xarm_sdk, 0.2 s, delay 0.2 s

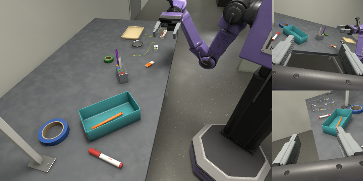R 332 -415 247, 88 42 -24, 42 -91 -5, 76. L 386 92 323, 31 -95 -7, -94 -31 15, 94. Camera 855 31 566, -44 -57 -69, -76 65 -6
right.set_servo_cartesian([331.6, -414.8, 247.5, -168.3, -75.5, 13.4])
right.set_gripper_position(687)
left.set_servo_cartesian([386.2, 91.9, 323.3, 115.1, -80.4, -7.0])
left.set_gripper_position(850)

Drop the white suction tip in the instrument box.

right.set_servo_cartesian([387.1, -471.9, 227.8, -170.6, -58.9, -1.0])
right.set_gripper_position(525)
left.set_servo_cartesian([386.1, 91.9, 323.3, 115.2, -80.4, -7.0])
